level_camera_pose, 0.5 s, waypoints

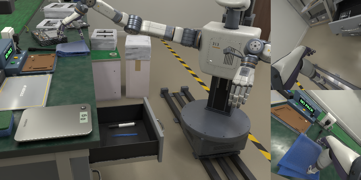R -340 414 1321, 0 100 0, -98 0 -19, 96, tips 15 -12 123, 21 106 124, 4 106 125, -12 105 122, -28 103 103. L 436 551 936, 0 100 0, 52 0 85, 96, tips 15 12 123, 21 -106 124, 4 -106 125, -13 -107 122, -28 -104 102. Base. Camera 1236, 1 48 87, 100 -1 0
R415604580500600500402500481096t500500500i500500500m500500500r500500500l500500500 L609638484500600500552500585096t500500500i500500500m500500500r500500500l500500500 B500500500

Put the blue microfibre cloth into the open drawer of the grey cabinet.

R416609577500600500402500481096i500499500l500501499
